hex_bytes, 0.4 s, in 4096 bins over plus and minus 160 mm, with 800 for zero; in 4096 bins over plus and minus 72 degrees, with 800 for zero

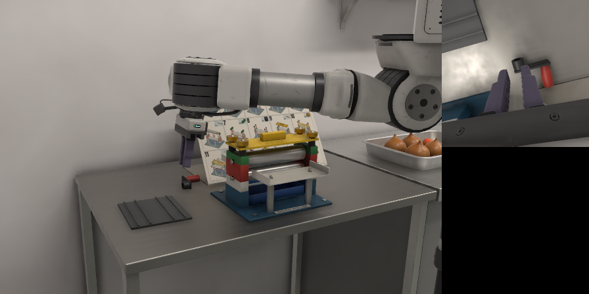R -95 321 1085, -14 99 -7, -38 1 93, 17. Base. Camera 400, 0 25 97, 100 0 0

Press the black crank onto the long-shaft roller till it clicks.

8038198A380280D7C6AA1800800800
